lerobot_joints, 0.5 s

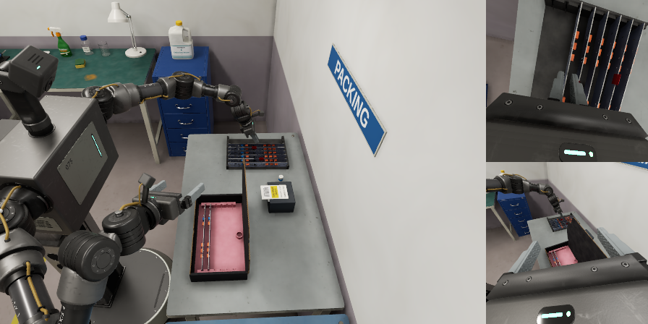R joints 75 48 -32 129 -63 9 -90, 471 -121 481, 31 89 -34, 94 -22 27, 110. L joints 71 53 -82 56 -52 -8 -86, 657 568 63, 42 4 -91, 10 -99 0, 13. Torso joints 816. Base. Camera 664 -607 1086, -4 70 -71, 100 8 2
{"right_j1.pos": 75.4, "right_j2.pos": 48.5, "right_j3.pos": -32.0, "right_j4.pos": 129.1, "right_j5.pos": -62.7, "right_j6.pos": 9.4, "right_j7.pos": -90.1, "right_grip.pos": 100, "left_j1.pos": 71.0, "left_j2.pos": 53.2, "left_j3.pos": -82.0, "left_j4.pos": 55.8, "left_j5.pos": -52.4, "left_j6.pos": -7.6, "left_j7.pos": -85.6, "left_grip.pos": 12, "t1.pos": 816.5, "forward.pos": 0.0, "left.pos": 0.0, "turn_left.pos": 0.0}

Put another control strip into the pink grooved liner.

{"right_j1.pos": 75.4, "right_j2.pos": 48.5, "right_j3.pos": -32.1, "right_j4.pos": 129.0, "right_j5.pos": -62.8, "right_j6.pos": 9.4, "right_j7.pos": -90.2, "right_grip.pos": 100, "left_j1.pos": 69.1, "left_j2.pos": 51.8, "left_j3.pos": -82.5, "left_j4.pos": 53.4, "left_j5.pos": -50.2, "left_j6.pos": -6.9, "left_j7.pos": -86.5, "left_grip.pos": 12, "t1.pos": 816.4, "forward.pos": 0.0, "left.pos": 0.0, "turn_left.pos": 0.0}
